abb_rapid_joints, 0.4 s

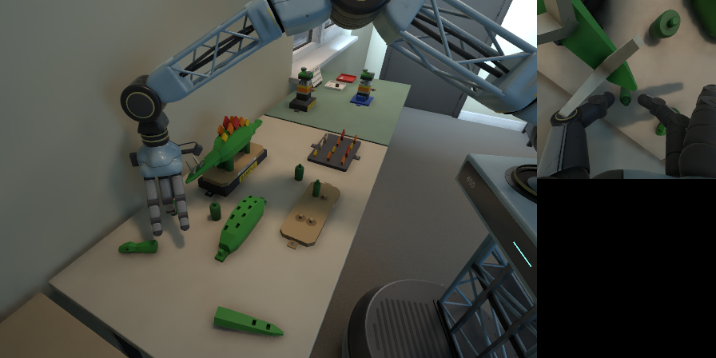R joints 16 60 27 67 -24 59 -103, 903 -23 52, -2 5 -100, -41 91 5, 39, tips 0 -32 175, 30 122 160, 0 30 178, -30 122 159. Torso joints 480. Base. Camera 586 510 569, 8 -79 -61, -99 -12 2
MoveAbsJ [16.3,60.3,26.9,66.8,-23.9,59.5,-103.3], vmax, fine, tool0;
g_MoveTo 38.6;
Set_thumb [0.0,-32.3,175.3];
Set_index [30.3,121.9,159.6];
Set_middle [0.0,29.6,177.6];
Set_ring [-30.3,122.0,159.5];
Set_torso [480.2];
Set_base [0.0,0.0,0.0];

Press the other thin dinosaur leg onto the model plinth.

MoveAbsJ [16.3,60.8,26.7,67.1,-24.0,58.7,-103.2], vmax, fine, tool0;
g_MoveTo 27.2;
Set_thumb [0.0,-26.2,175.4];
Set_index [30.3,124.9,156.8];
Set_middle [0.0,23.4,177.8];
Set_ring [-30.3,124.9,156.8];
